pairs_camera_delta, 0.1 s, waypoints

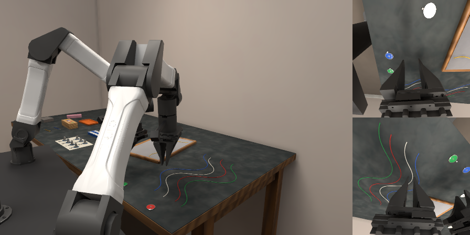R -36 137 791, 2 94 34, -96 -8 27, 12. L -193 132 911, 10 99 14, 49 -17 86, 34. Camera 394, 1 -97 -23

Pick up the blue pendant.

R: position x=+14 y=+18 z=-38 rotation rx=-6.9 ry=-3.8 rz=+0.0 grip=-1 | L: position x=-20 y=+32 z=-53 rotation rx=+1.3 ry=-1.0 rz=+0.9
